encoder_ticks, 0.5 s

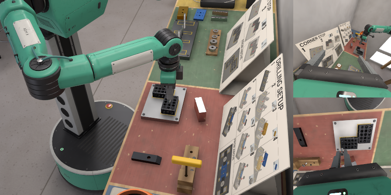R joints 85 30 -90 94 -96 87 -145, 614 -111 112, 2 -1 -100, -49 87 -2, 12. L joints 5 46 42 121 -78 85 -24, 468 434 331, 65 -68 -33, -71 -70 3, 110. Torso joints 689. Base. Camera 1074 -786 886, -46 55 -69, 80 59 -7
3017,2390,1020,3116,958,3042,396,12,2109,2572,2524,3424,1160,3020,1776,110,689,0,0,2048

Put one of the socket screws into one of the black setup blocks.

3000,2383,1006,3132,944,3024,269,0,2108,2572,2524,3424,1159,3020,1776,110,689,0,0,2048
